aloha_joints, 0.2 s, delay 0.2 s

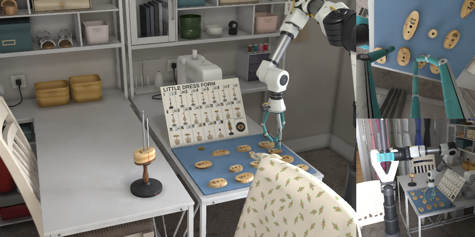R joints 65 112 -122 120 -115 39 -59, 84 -474 857, -3 1 -100, -24 -97 0, 47, tips 0 -72 199, 7 4 199, -8 4 199. Torso joints 515. Base. Camera 1037 1018 1698, -29 -87 -39, -95 32 -1
[1.131, 1.955, -2.137, 2.091, -2.012, 0.684, -1.030, 0.27, 0.000, -0.072, 0.199, 0.007, 0.004, 0.199, -0.008, 0.004, 0.199, 0.515, 0.000, 0.000, 0.000]

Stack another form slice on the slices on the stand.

[1.039, 1.851, -2.239, 2.071, -2.277, 0.510, -0.983, 0.27, 0.000, -0.071, 0.199, 0.007, 0.004, 0.199, -0.008, 0.004, 0.199, 0.513, 0.000, 0.000, 0.000]
